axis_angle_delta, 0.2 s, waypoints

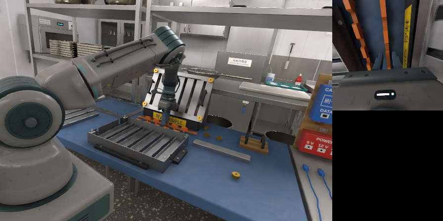R 695 105 847, 1 1 -100, 99 15 1, 25. Base. Camera -63 -400 1221, 79 53 -32, 58 -81 11

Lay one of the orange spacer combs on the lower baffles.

position: 0.0 0.0 0.0; rotation: 0.04 -0.98 0.20 0.1; gripper: 0.0
base: 0.0 0.0 0.0
